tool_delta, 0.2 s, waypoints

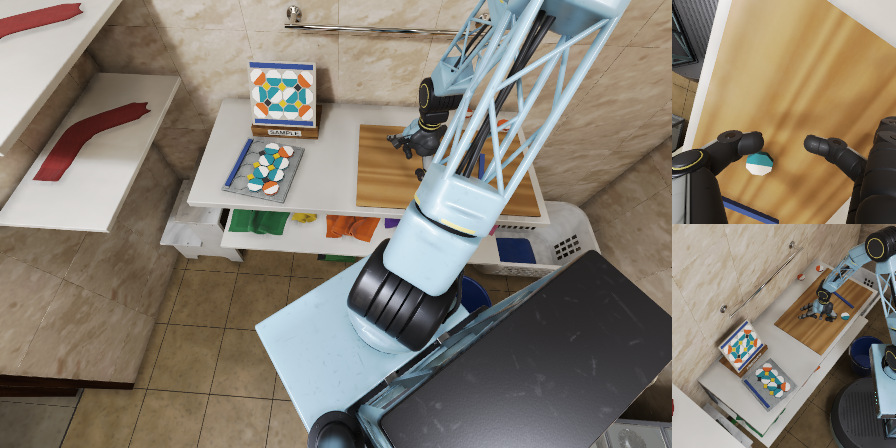R 249 790 651, -1 100 3, -33 -3 94, 48, tips 0 -37 158, 30 122 159, 0 35 160, -30 125 157. Camera 853, 0 88 48, 100 0 0

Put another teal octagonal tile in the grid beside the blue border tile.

R447476512500499511501t500500500i500503497m500499500r500499500
